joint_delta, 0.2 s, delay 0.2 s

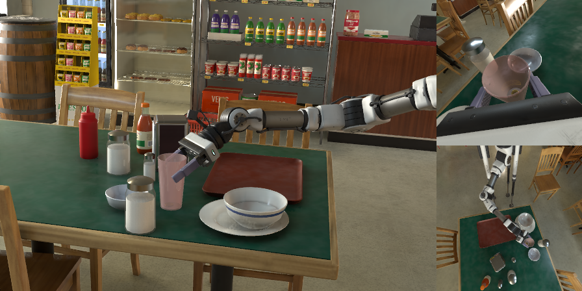R joints 49 63 -83 83 -103 36 -18, 943 62 788, 64 56 -53, 66 -75 0, 67. Torso joints 589. Camera 635 1314 1258, 14 -95 -29, -99 -16 5

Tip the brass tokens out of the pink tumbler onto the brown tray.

R503528514524499523534490
